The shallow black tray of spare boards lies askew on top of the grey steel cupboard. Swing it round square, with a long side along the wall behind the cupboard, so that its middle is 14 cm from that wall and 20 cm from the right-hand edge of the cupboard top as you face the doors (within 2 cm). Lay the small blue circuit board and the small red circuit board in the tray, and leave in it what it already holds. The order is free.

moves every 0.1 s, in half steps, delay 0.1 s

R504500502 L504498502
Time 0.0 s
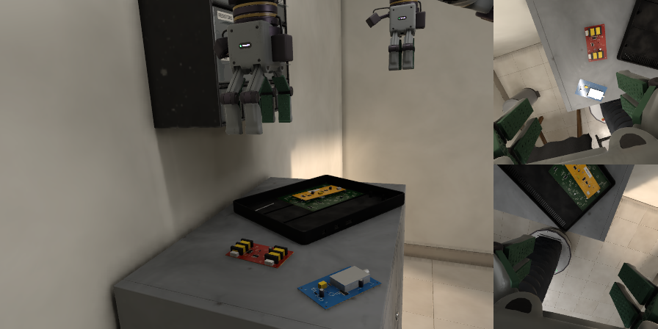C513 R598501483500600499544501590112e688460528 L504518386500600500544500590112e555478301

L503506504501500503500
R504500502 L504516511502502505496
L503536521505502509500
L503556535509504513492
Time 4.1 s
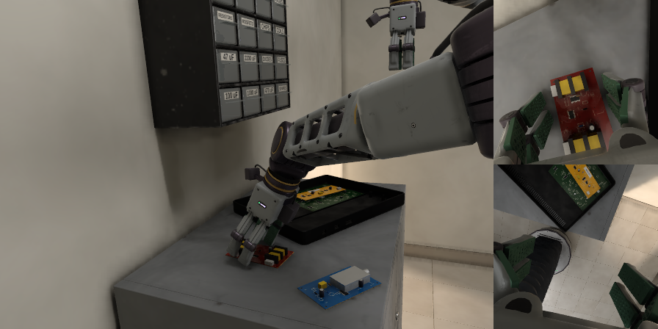C513 R598501483500600499544500590112e688460528 L496579417460588525554501584070e552502312

hold
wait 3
L503492504
L503472504
L503440504
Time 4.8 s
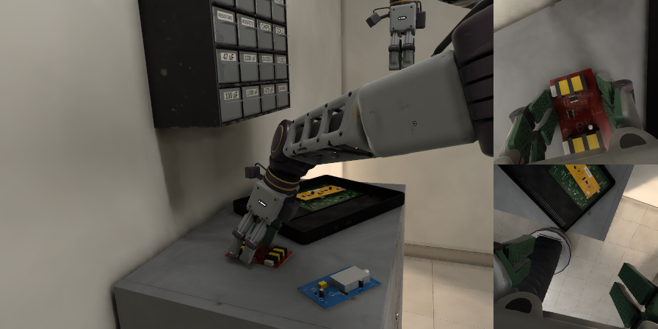C513 R598501483500600499544500590112e688460528 L496579417460588525554501584069e552502312

L510418507500494500500
L529426523500478500500
L550446543500462500500
L564476556498452499500
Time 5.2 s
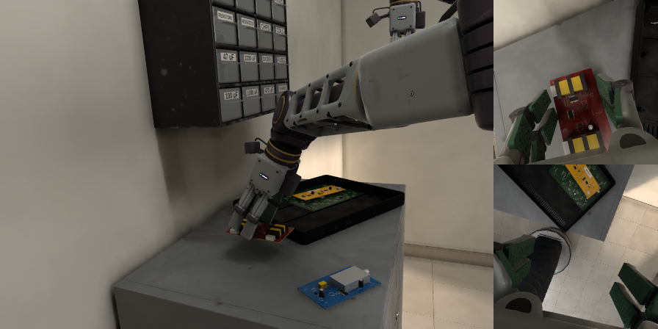C513 R598501482500600500544500590112e688460528 L500565420458588522546500589069e551497315

L568496562497446501500
L571510564497444501500
L572510562499444502500
L571508559500444500500
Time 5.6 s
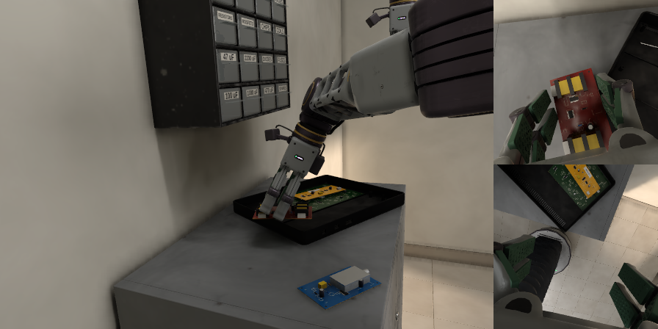C513 R598501483500600499544500590112e688460528 L514564433453588504508500600069e550499335

L571508559500446500500
L565508554500452500500
L555506547499460502500
L538502532500470500500
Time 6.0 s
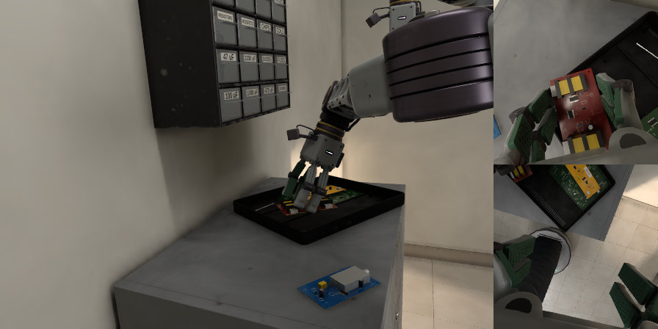C513 R598501483500600499544500590112e688460528 L526566443455588488475500597069e553502351

L528502520500480500500
L513500509
hold
L502498501
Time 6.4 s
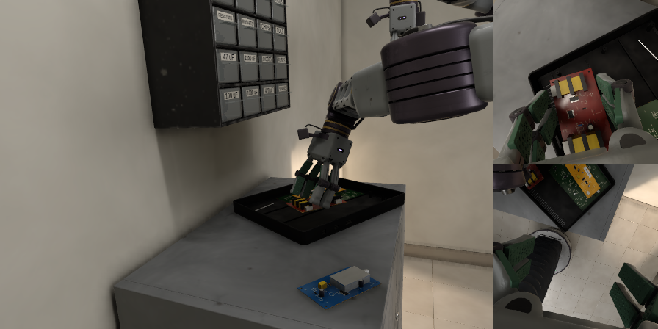C513 R598501483500600499544500590112e688460528 L532567448457588481460501591069e556503360

hold
L502500501
L499514502502500501500
L496530503
L497542501
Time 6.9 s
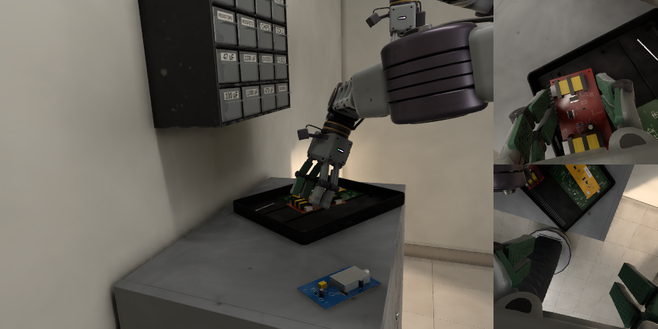C513 R598501483500600499544500590112e688460528 L532568448457588481460500592069e556504360

L499544502
L502538501
L504528502502500501510
L504514502502500501507
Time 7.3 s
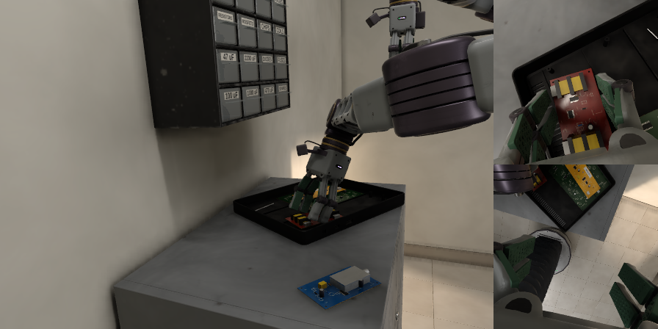C513 R598501483500600499544500590112e688460528 L530578448457588481460500592069e558508361

L504504502500500500500
hold
hold
hold
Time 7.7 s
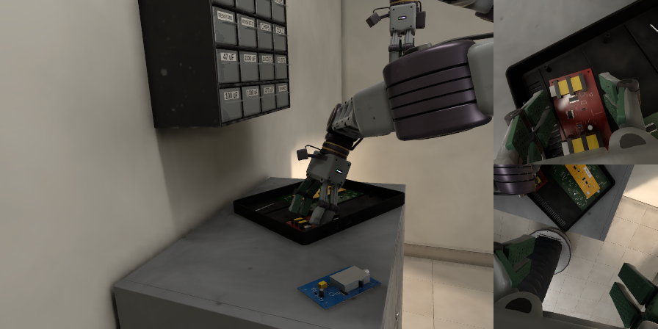C513 R598501483500600499544500590112e688460528 L531579448457588481460500591076e558508361

L504484502
L503466499
L502440496
L501426489501498498500
L503438462504498493500
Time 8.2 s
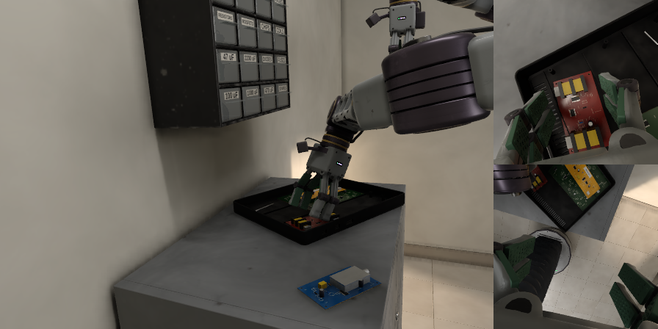C513 R598501483500600499544500590112e688460528 L531572448457588482460499592076e557505360

L504462428507496486503
L505490404509496482500
L504504397510496480505
L505512398508494479500
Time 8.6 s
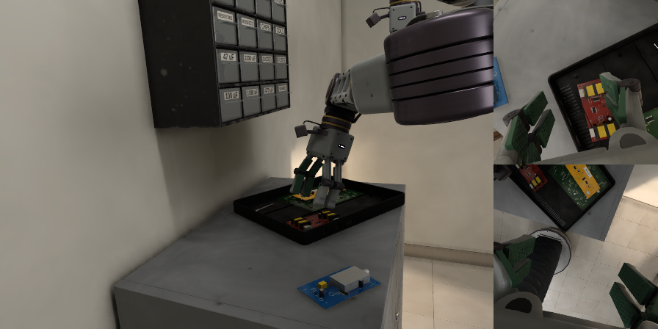C513 R598501483500600499544501590112e688460528 L531563435464592485458498591079e552502344

L505512400508494479500
L505512398508496479500
L506512396509496478505
L505512398509494478500
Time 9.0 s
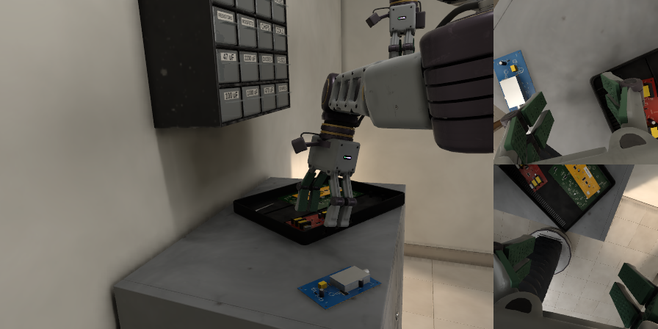C513 R598501483500600499544501590112e688460528 L531566411480598492455498589083e552504313

L505512400508494479500
L504512406507496481500
L505510418508496484500
L504506437506498487500
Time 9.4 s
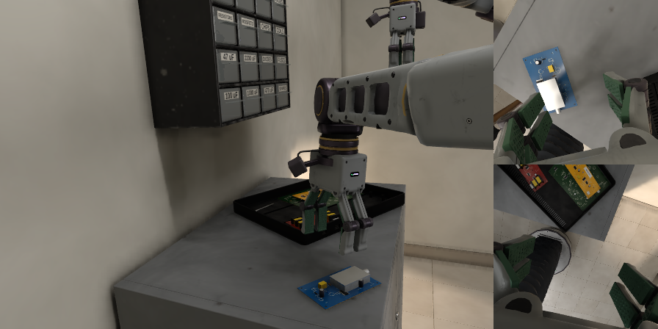C513 R598501483500600499544501590112e688460528 L532569393493600497452499588086e557504297

L504504460503498490500
L503502481
hold
hold
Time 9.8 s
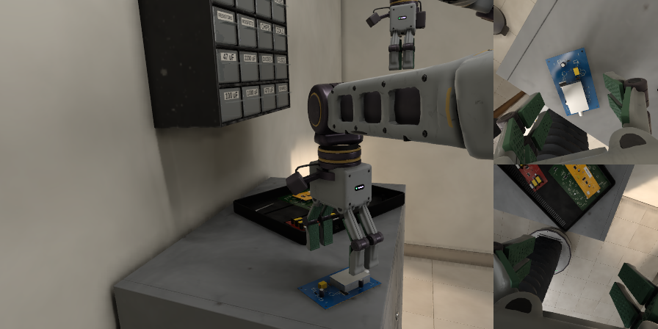C513 R598501483500600499544500590112e688460528 L532570383500600501451499587086e561503287

hold
L500514500
L498530499
L499544497
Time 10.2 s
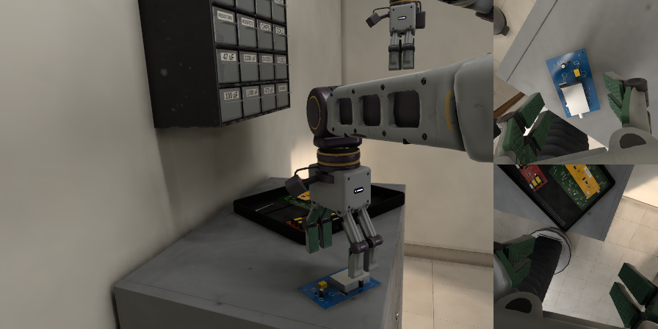C513 R598501483500600499544500590112e688460528 L531572383500600500451500587086e561504288

L501546498
L502542501
L502532501
L504518502
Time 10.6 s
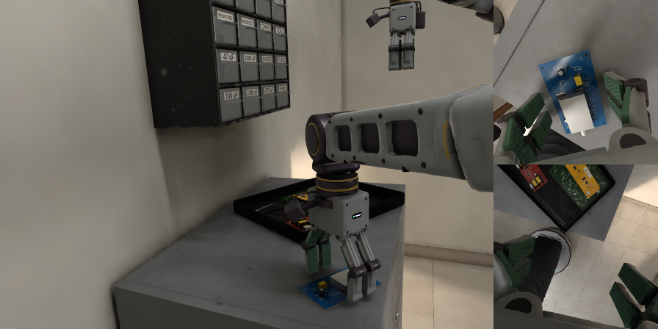C513 R598501483500600499544500590112e688460528 L531581383500600500451500587086e561507288

hold
hold
L502498501500502500466
hold
L502498501
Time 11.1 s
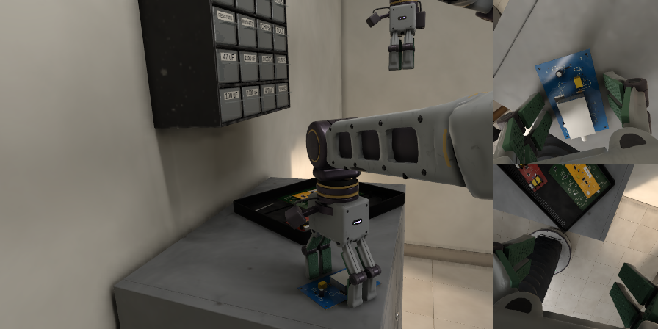C513 R598501483500600499544500590112e688460528 L531583383500600500451500587085e561508289

hold
hold
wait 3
L502490501
L502470501
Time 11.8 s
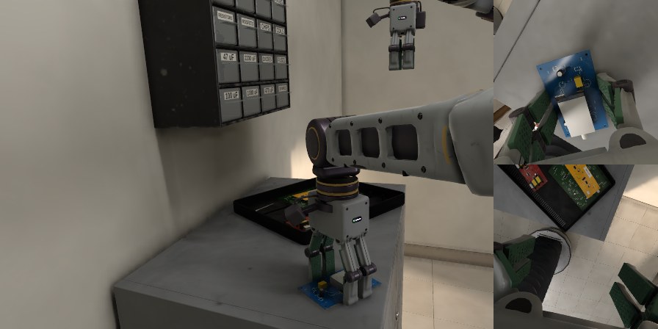C513 R598501483500600499544500590112e688460528 L531582383500600500451500587069e561507289

L503438504
L508420511
L517426537500498500500
L527444567
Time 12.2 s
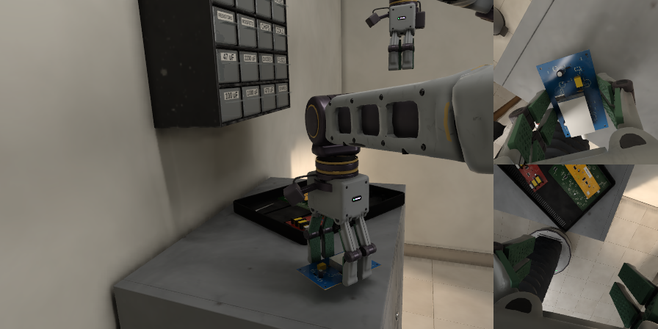C513 R598501483500600499544500590112e688460528 L531572383500600501452499587069e561504288

L535472588498498499500
L539492597e470506579
L542504601500496500500
L540504600
